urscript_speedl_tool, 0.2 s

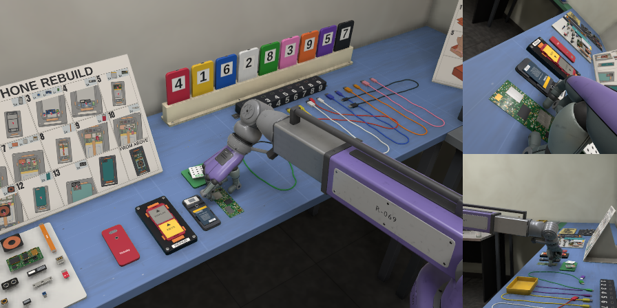R 4 854 875, 0 100 0, -82 0 -57, 19, tips 17 21 106, 17 76 105, 7 33 70, -7 28 65, -17 31 56. Base. Camera 851, 2 63 78, 100 -3 0

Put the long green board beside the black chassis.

speedl(in_tool([0.000, 0.000, 0.000, 0.00, 0.00, 0.00]), a=5)
rq_move(193)
set_thumb([-0.001, -0.008, -0.001])
set_index([0.000, 0.008, 0.000])
set_middle([0.000, 0.000, 0.000])
set_ring([0.000, 0.000, 0.000])
set_little([0.000, 0.000, 0.000])
set_base([0.000, 0.000, 0.00])
